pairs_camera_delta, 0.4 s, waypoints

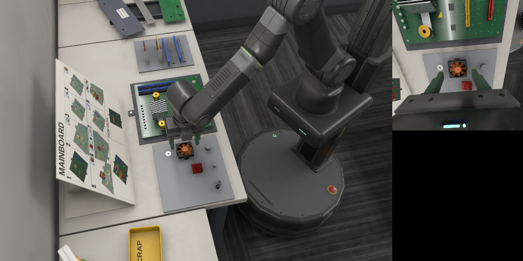R -37 39 1171, -1 58 82, 98 -17 14, 68. Base. Camera 1882, 1 -58 -82

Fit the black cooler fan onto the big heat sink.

position x=+0 y=+17 z=+25 | base forward=+0 left=+0 turn_left=+0.0
